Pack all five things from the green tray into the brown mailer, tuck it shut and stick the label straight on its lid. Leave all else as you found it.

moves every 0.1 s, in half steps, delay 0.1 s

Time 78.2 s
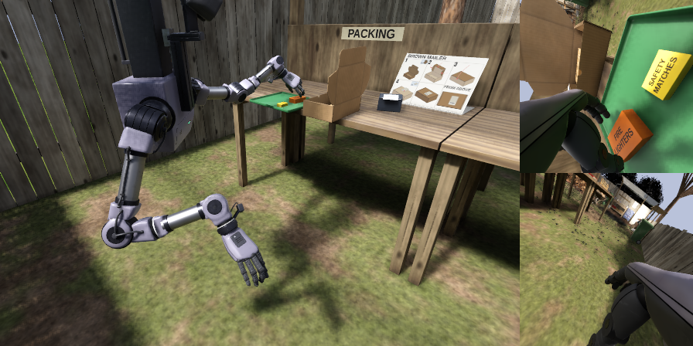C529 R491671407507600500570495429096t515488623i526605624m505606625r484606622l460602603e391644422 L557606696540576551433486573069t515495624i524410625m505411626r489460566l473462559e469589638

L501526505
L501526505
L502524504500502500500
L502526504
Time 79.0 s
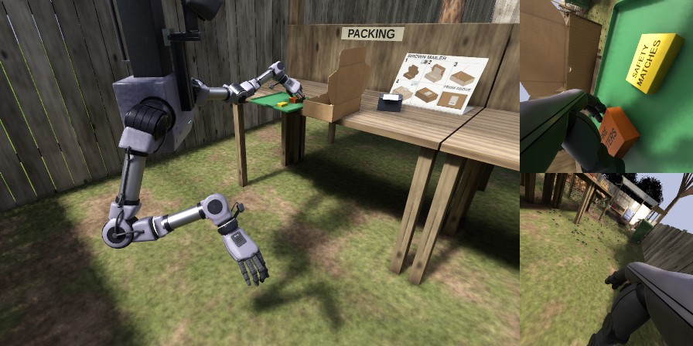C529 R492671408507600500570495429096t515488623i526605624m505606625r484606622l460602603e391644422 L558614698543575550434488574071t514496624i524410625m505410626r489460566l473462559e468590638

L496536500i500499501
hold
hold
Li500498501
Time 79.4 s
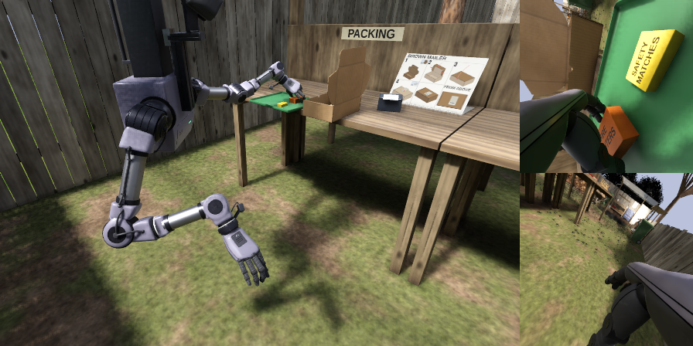C529 R492671408507600500570495429096t515488623i526605624m505606625r484606622l460602603e391644422 L558614698544576549434491574071t514496624i524411625m505410626r489460566l473462559e468590638

Lt501498500i500503501m500502500
Lt501495500i499506501m500505500
Lt500495500i499506500
Lt500495500i499506500m500505500
L492534502t500499500i499506500m500505499
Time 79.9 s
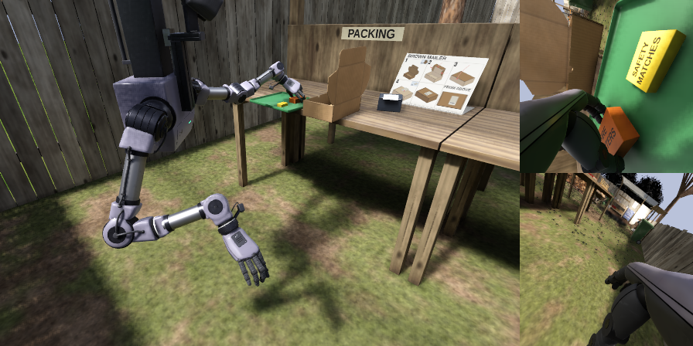C529 R492671408507600500570495429096t515488623i526605624m505606625r484606622l460602603e391644422 L559614698544576548434491575063t515493624i524413625m505415626r489460566l473462559e468590638

Li499507501m500505500
Lt500501500m500505500
Lm500505500
Lm500505500
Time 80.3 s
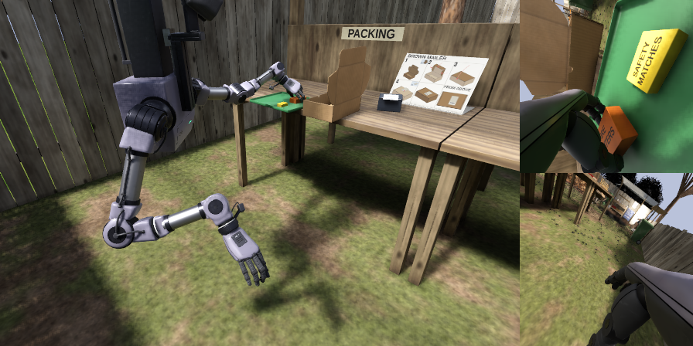C529 R492671408507600500570495429096t515488623i526605624m505606625r484606622l460602603e391644422 L559614698544576548434491575059t515492624i524414625m505421625r489460566l473462559e468590638

Lm500505500
Lm500499500
Lt500495500i500503501m500501499
Lt500490500i500506501m500504499r500500499l500500499
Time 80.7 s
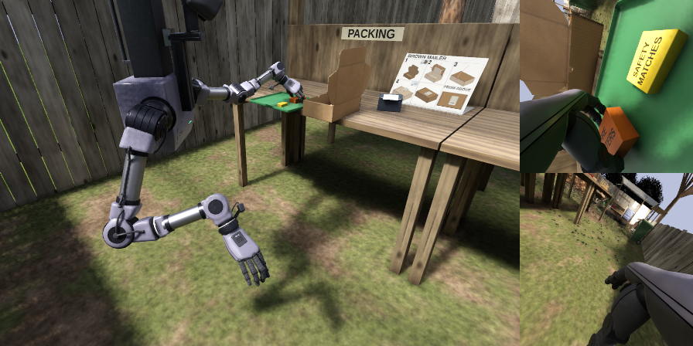C529 R492671408507600500570495429096t515488623i526605624m505606625r484606622l460602603e391644422 L559614698544576548434491575059t515492624i524414625m505423625r489460566l473462559e468590638

Lt501486499i499509500m500507498r500500497l500500497
L492530502t501487499
L492508502t501487499i499510500m500509498r500500497l500500498
L496482500r500500497l500500498
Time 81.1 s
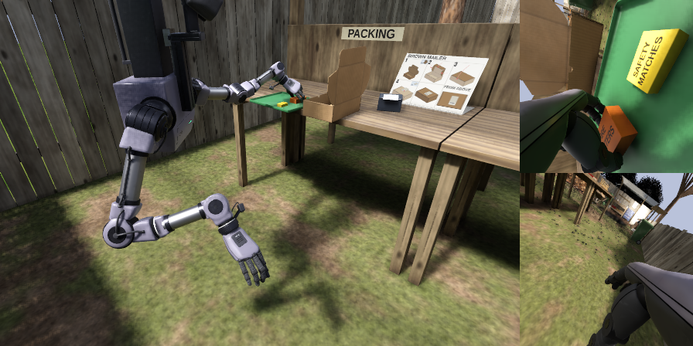C529 R492671408507600500570495429096t515488623i526605624m505606625r484606622l460602603e391644422 L558614698543576549434490574053t516488624i524418625m505422625r489460562l473462556e469590637

L509446482502496508500t500487499m500511498l500500498
L527420458496492507500i500502501r500500497l500500498
L542426434493490508500
L548446412495492509500i500502500r500499497l500499498
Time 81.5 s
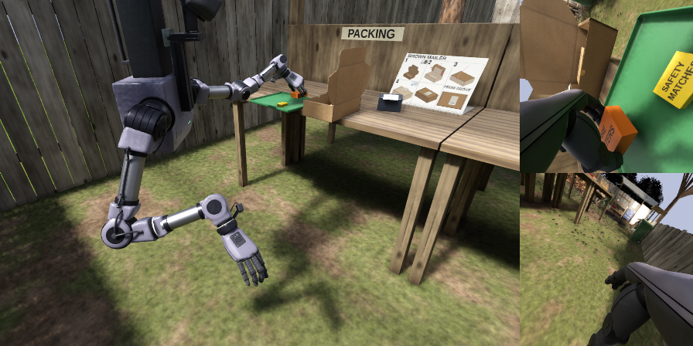C529 R491671408507600500570495429096t515488623i526605624m505606625r484606622l460602603e391644422 L562601690537579549431488571052t516488624i523420626m505422626r489460559l473462554e476585633

L551462400498494508500
L552474401501494505500
L555480400503496502500r500499499l500499498
L554486397507498500500
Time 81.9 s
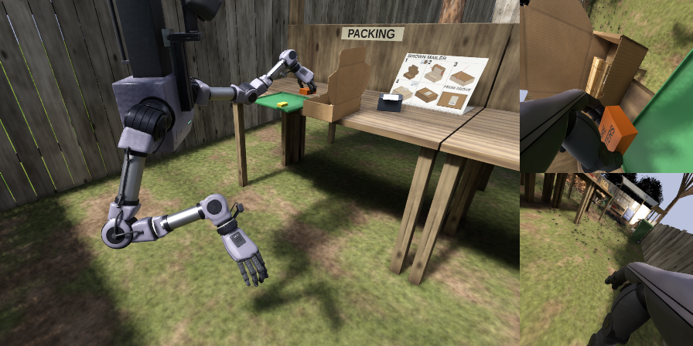C529 R491671407507600500570495429096t515488623i526605624m505606625r484606622l460602603e391644422 L573594668531580551429485568052t516488624i523421625m505422626r488458557l472461552e486588621

L551494395508500498500
L548502396507500497500
L546508395506500494500
L543514397504500493500
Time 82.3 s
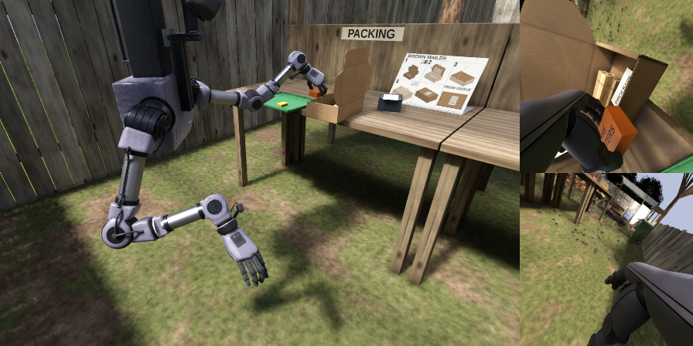C529 R491671407507600500570495429096t515488623i526605624m505606625r484606622l460602603e391644422 L583594646533577555428483567051t516488624i523421625m505423626r488458556l472460551e493595607

L530514415500498493500
L518514439
L508510467498498499500t499487499r500499499l500499500
hold
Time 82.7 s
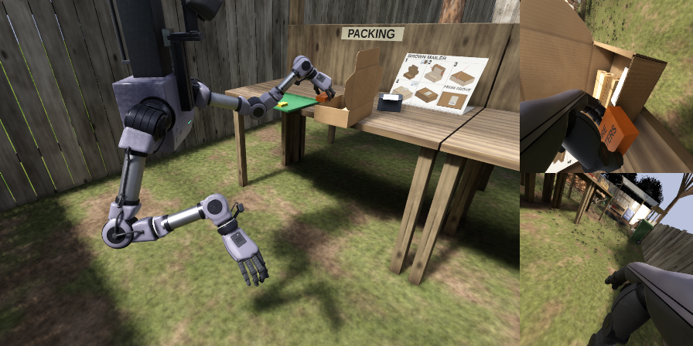C529 R491671408507600500570495429096t515488623i526605624m505606625r484606622l460602603e391644422 L588595632535575556426486565051t516489624i523422625m505424626r488457556l472460551e495600599

L499508497
hold
L500508496
L508508479500500500500
L516508461499500497500i501499500m500508498
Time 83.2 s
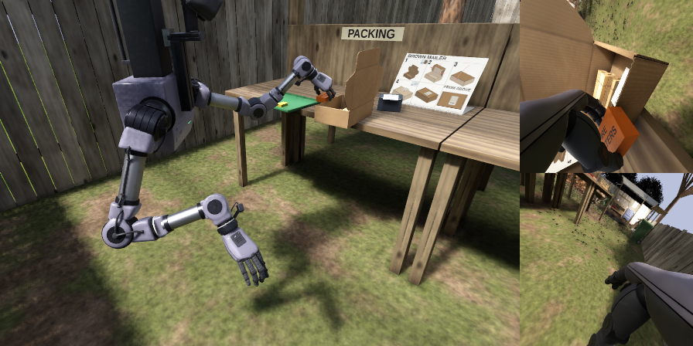C529 R491671408507600500570495429096t515488623i526605624m505606625r484606622l460602603e391644422 L588595631535575556425486565051t515490625i523422625m505424626r488457555l472459551e495601598

L524508449498498496500
L527508444
L528506442499498497500
L528504442498496496500i500502500
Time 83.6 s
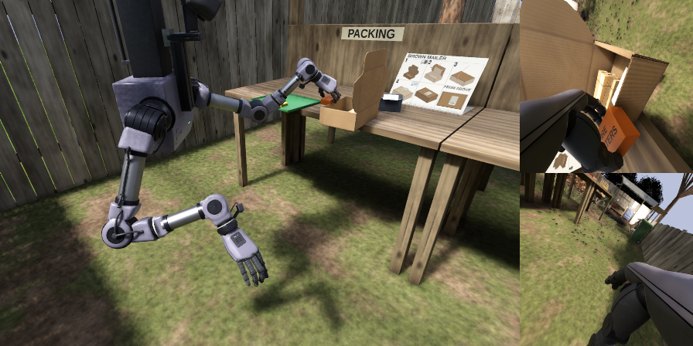C529 R491671407507600500570495429096t515488623i526605624m505606625r484606622l460602603e391644422 L594596619536575556423489563053t515489625i524420625m505424626r488457555l472459551e498601589

L523512446498496496500
L520524451500498496500
L509544473
L502556492500500500500
